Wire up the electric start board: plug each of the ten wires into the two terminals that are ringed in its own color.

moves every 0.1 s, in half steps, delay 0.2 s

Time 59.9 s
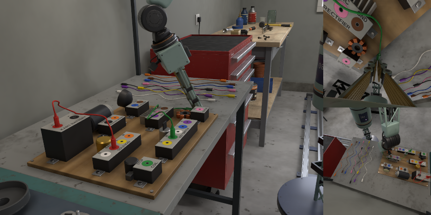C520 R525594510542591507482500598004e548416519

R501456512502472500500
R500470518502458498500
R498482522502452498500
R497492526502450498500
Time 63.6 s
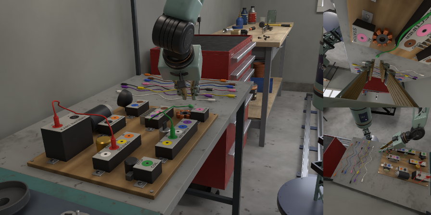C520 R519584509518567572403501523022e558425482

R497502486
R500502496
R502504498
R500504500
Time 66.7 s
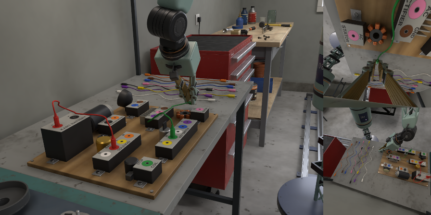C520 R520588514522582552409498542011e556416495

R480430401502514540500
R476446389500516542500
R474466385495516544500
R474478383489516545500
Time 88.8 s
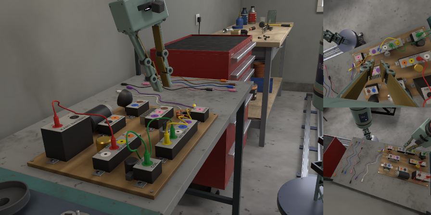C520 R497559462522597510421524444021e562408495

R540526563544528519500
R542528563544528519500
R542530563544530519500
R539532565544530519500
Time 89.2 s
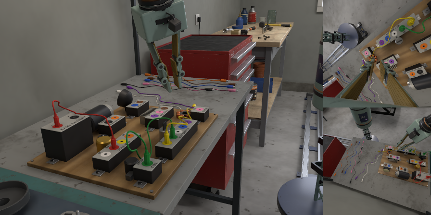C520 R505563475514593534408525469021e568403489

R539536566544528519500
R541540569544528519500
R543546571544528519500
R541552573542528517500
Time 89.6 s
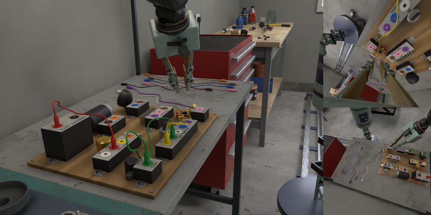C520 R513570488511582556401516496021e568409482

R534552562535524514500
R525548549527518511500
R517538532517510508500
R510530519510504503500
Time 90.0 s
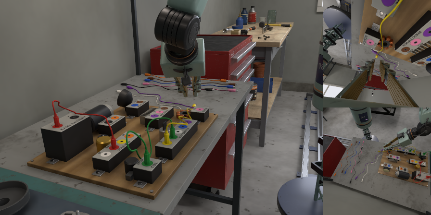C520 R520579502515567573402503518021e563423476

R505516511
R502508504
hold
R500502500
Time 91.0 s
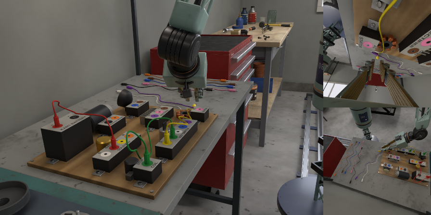C520 R522585506516563576402500521021e560431474

R507532533508502497500
R505536533506502499500
R505530525
R504522515
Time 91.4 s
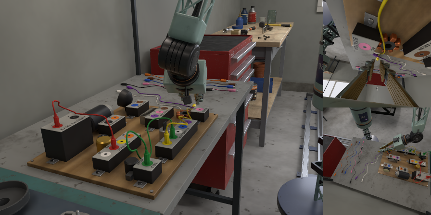C520 R523590511518559578402500522021e557436475

R501514506500500500500
R500506502
R500504502
R502502502500500500478
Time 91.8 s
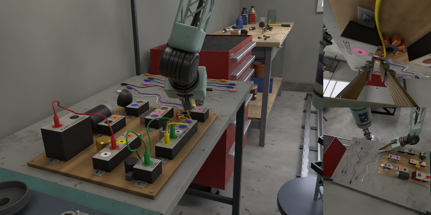C520 R523594514518559579403500523021e555440476

hold
R500500500
hold
hold
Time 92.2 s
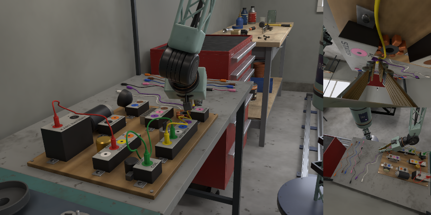C520 R524595515518559579403500523012e555440476

hold
hold
hold
R500488498
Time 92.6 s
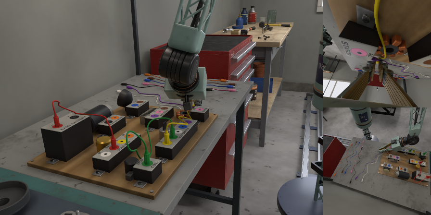C520 R524595515518559579403500523011e555440476

R498474496500500502500
R490450485495506508500
R477432469492514515500
R462422446488524523500
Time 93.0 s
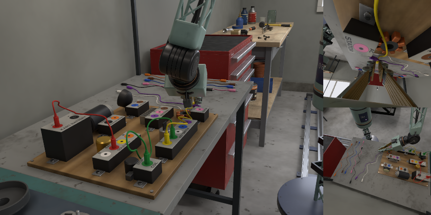C520 R523591514518559579403499523011e556438476

R449422428485530531500
R444430418482534534500
R444440418482534536500
R446450420482532536500
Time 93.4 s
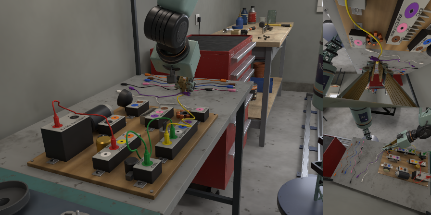C520 R515575502518570569410484540011e560424479

R448454420482532536500
R450460422480532538500
R452462424480532538500
R454464425480532538500
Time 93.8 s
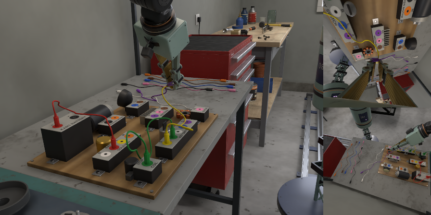C520 R504565485514581556428469563011e564415481

R456466425480532538500
R456466425480532538500
R456468425480532538500
R456470425480532538500
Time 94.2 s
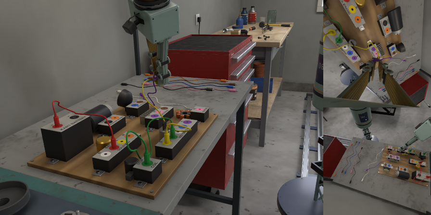C520 R494557469503590544455462581011e569408482

R458472423480532540500
R458474421480532540500
R456476419482532540500
R455482415482532538500
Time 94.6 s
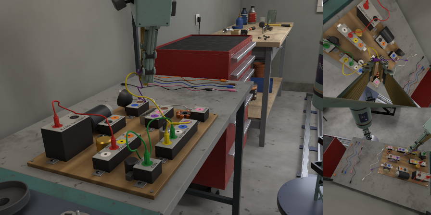C520 R485551454487594533486466593011e574402480

R455494413482532538500
R462528424482530538500
R470566439482528538500
R482592460484524537500
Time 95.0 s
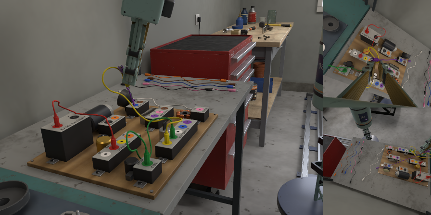C520 R476547436471592527517477596011e578403474

R494598479484522533500
R503592492487518527500
R504580498490512519500
R504564500495508512500
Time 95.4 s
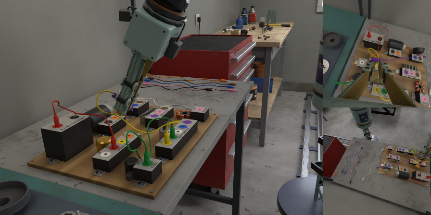C520 R473565429455586525538494592011e578412465

R504542500
R502526502
R500512502
hold
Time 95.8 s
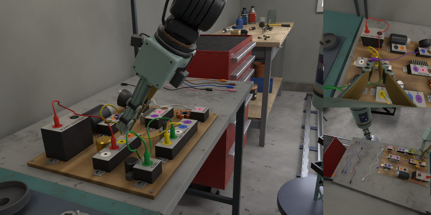C520 R474577429450583524543500590011e577419461

R500502500
hold
hold
hold
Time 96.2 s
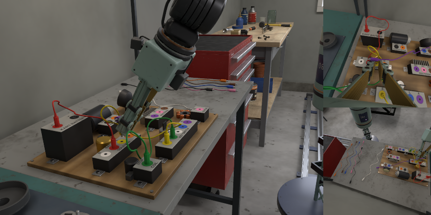C520 R473577429450583524543500590011e576420460

hold
R502508498500500504500
R504514496499500506500
R502514498
R498510500
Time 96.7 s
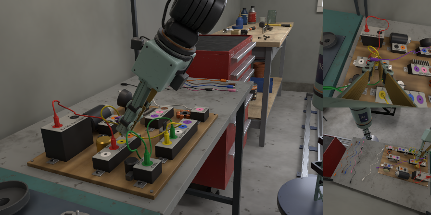C520 R474578429449583524543500590011e576420460

R496510502
R496510502
R498508502
R500510500
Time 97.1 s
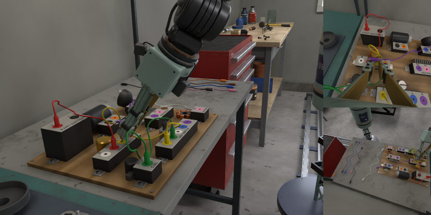C520 R474581429448582524543501590011e576422459

R500514500
R500518500
R498520502
R498522502
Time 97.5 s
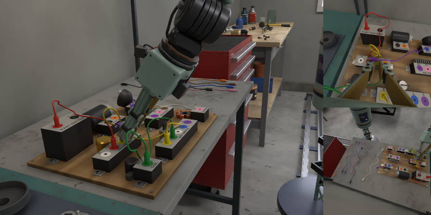C520 R474582429447581524543501590011e576423459

R498526502
R498528502
R498528502
hold
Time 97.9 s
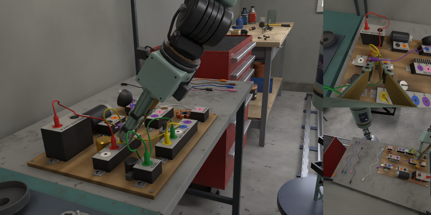C520 R474582429446581525543501590011e576424458

R500514500
R500506500
hold
hold
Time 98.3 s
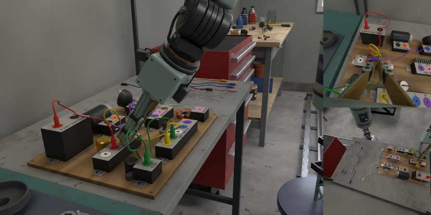C520 R473583429446581525543501590011e576425458

R500502500500500500511
R500500500
hold
hold
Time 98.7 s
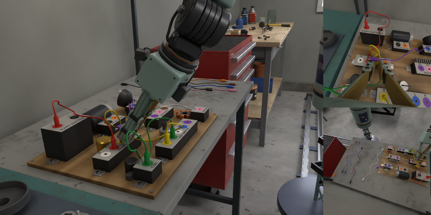C520 R473583429447581524543501590011e576424458

hold
R500500500
hold
hold
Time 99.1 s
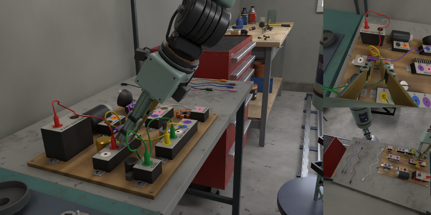C520 R473583429447581524543501590022e576424458

hold
R504498498
R509494495
R513490493
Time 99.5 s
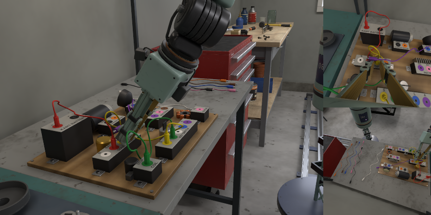C520 R473583429447581524543501590022e576424458

R515490494
R517490494
R519490492
R519486492
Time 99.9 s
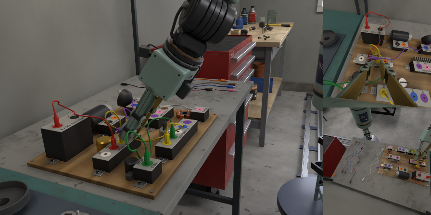C520 R476581428447581524543501590022e577422458

R519482490
R519476490
R521472490
R521468492
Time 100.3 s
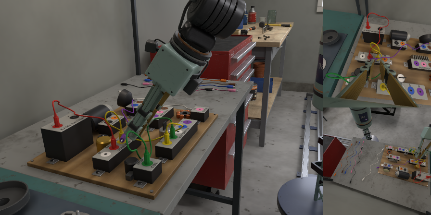C520 R480578426447581524543501590022e580419457

R519468492
R511478495
R504492498
hold
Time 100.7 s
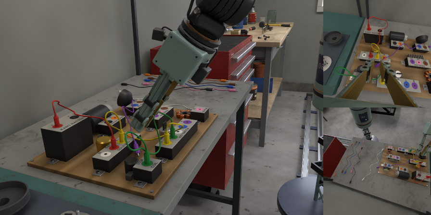C520 R484571424447581524543501590022e584414457

hold
hold
hold
R499496510494510495497
R496492522489522491500
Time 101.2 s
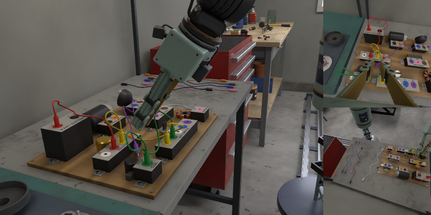C520 R484571424447581524543501590022e585413457

R491490531481532486500
R488492535478540484500
R486492537476544481500
R486494535476544481500
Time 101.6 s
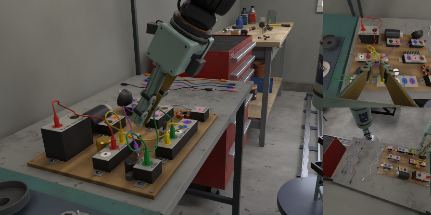C520 R484570428455586525555505583019e582412461

R484496533476544481500
R482498532476544481500
R481502532474544481500
R479506532474544481500
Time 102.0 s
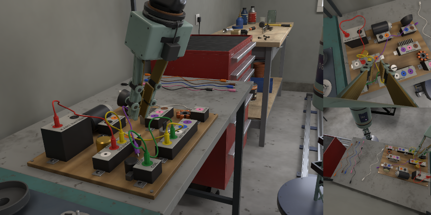C520 R481569435473594521579509561019e574411470

R477510532474544481500
R477518532476542481500
R481528528479534486500
R486536521483526488500
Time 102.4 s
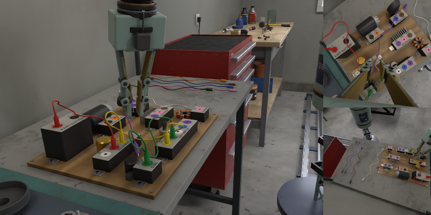C520 R477570441491599510595506531019e565414481

R493536511491514493500
R495526506
R502514500
R502506500500500502500
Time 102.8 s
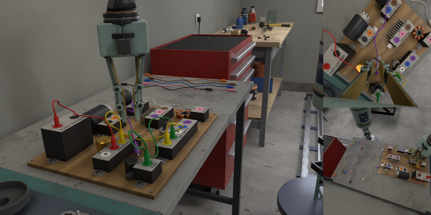C520 R473576445501600500599499512019e557421488

R500504500
hold
hold
hold
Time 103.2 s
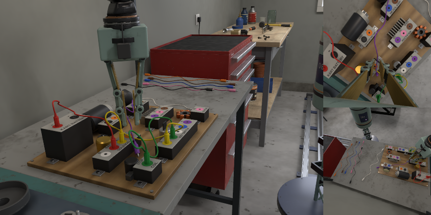C520 R474578445500600500599500512019e557422488

hold
R500512500
R500522502
R502528502
R502522500
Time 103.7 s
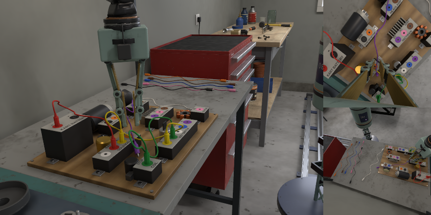C520 R474579445500600500599500512019e557422488

R500514500
R498508500
hold
R500500500500500500481
